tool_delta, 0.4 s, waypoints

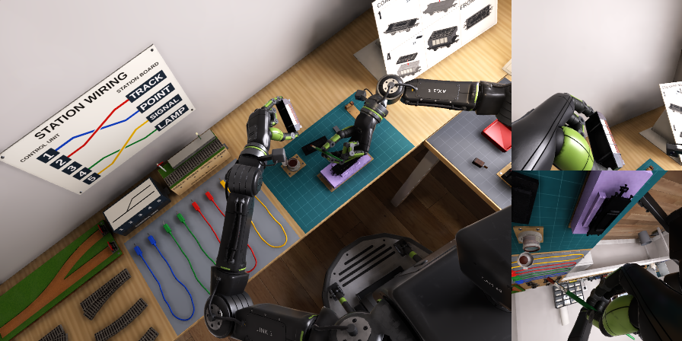R 45 900 361, -91 -18 -38, 16 69 -71, 2, tips 15 39 124, 23 56 126, 6 55 126, -10 43 56, -22 42 51. L -54 823 432, 60 63 50, 35 36 -86, 58, tips 15 4 124, 15 -93 127, 7 -45 63, -10 -43 56, -22 -42 51. Base. Camera 1825, -15 93 33, 99 16 0

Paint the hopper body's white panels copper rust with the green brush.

R465491447508479473498t500511496i499495498m500495498r500500500l500500500 L499544550500500500485t500490501i500509502m500500500r500500501l500500500 B500500500
